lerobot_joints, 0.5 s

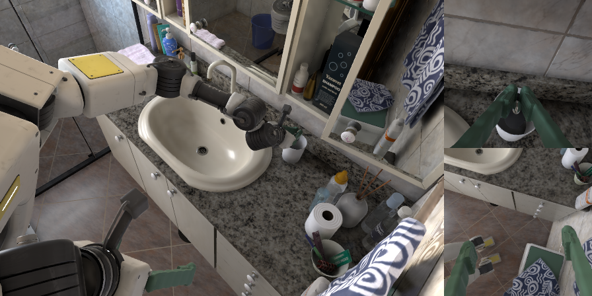R joints 151 25 -79 120 -71 25 -56, 427 -10 1272, 14 41 -90, 97 -25 4, 124. L joints 90 49 -71 77 -42 -66 -50, 767 586 955, 57 61 -55, 73 -68 0, 3. Torso joints 462. Camera 553 -154 1770, -5 62 -79, 99 10 2
{"right_j1.pos": 150.5, "right_j2.pos": 24.8, "right_j3.pos": -78.6, "right_j4.pos": 120.0, "right_j5.pos": -70.8, "right_j6.pos": 25.1, "right_j7.pos": -56.1, "right_grip.pos": 100, "left_j1.pos": 89.7, "left_j2.pos": 49.2, "left_j3.pos": -71.1, "left_j4.pos": 77.2, "left_j5.pos": -41.5, "left_j6.pos": -66.2, "left_j7.pos": -50.0, "left_grip.pos": 2, "t1.pos": 462.4}

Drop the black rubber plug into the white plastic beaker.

{"right_j1.pos": 150.5, "right_j2.pos": 24.8, "right_j3.pos": -78.6, "right_j4.pos": 120.0, "right_j5.pos": -70.8, "right_j6.pos": 25.1, "right_j7.pos": -56.1, "right_grip.pos": 100, "left_j1.pos": 89.5, "left_j2.pos": 47.4, "left_j3.pos": -77.0, "left_j4.pos": 72.2, "left_j5.pos": -32.9, "left_j6.pos": -62.9, "left_j7.pos": -53.0, "left_grip.pos": 18, "t1.pos": 462.4}
